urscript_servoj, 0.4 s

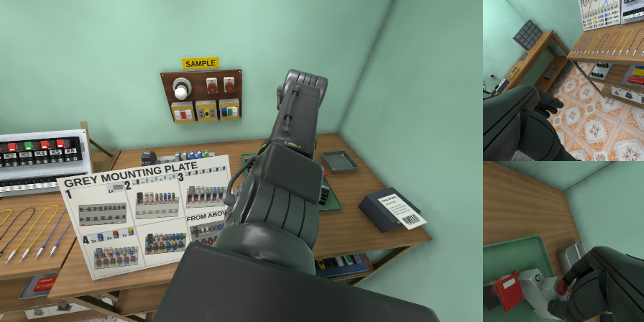R joints 22 103 -104 60 110 -51 89, -40 -761 862, -24 27 -93, -75 -66 0, 7, tips 13 25 105, 13 51 105, 5 37 62, -8 34 55, -18 33 50. L joints 140 61 -123 114 87 -68 52, 507 256 1162, 0 0 -100, -100 0 0, 81, tips 13 10 103, 18 -89 104, 3 -90 105, -11 -90 102, -24 -88 86. Torso joints 731. Base. Head -75 43. Camera 73 -82 1406, 19 -71 -68, -97 -26 0
servoj([0.3810, 1.7960, -1.8101, 1.0466, 1.9239, -0.8958, 1.5490]) # right
rq_move(234) # right
set_thumb([0.013, 0.025, 0.105]) # right
set_index([0.013, 0.051, 0.105]) # right
set_middle([0.005, 0.037, 0.062]) # right
set_ring([-0.008, 0.034, 0.055]) # right
set_little([-0.018, 0.033, 0.050]) # right
servoj([2.4495, 1.0567, -2.1439, 1.9913, 1.5255, -1.1885, 0.9104]) # left
rq_move(0) # left
set_thumb([0.013, 0.010, 0.103]) # left
set_index([0.018, -0.089, 0.104]) # left
set_middle([0.003, -0.090, 0.105]) # left
set_ring([-0.011, -0.090, 0.102]) # left
set_little([-0.024, -0.088, 0.086]) # left
set_torso([0.731])
set_base([0.000, 0.000, 0.0000])
set_head([-1.3089, 0.7510])

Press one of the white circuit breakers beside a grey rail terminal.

servoj([0.3787, 1.8261, -1.7933, 1.0745, 1.9098, -0.9052, 1.5513]) # right
rq_move(255) # right
set_thumb([0.016, 0.052, 0.093]) # right
set_index([0.017, 0.027, 0.094]) # right
set_middle([0.005, 0.037, 0.058]) # right
set_ring([-0.008, 0.034, 0.051]) # right
set_little([-0.017, 0.033, 0.047]) # right
set_base([0.000, 0.000, 0.0002])
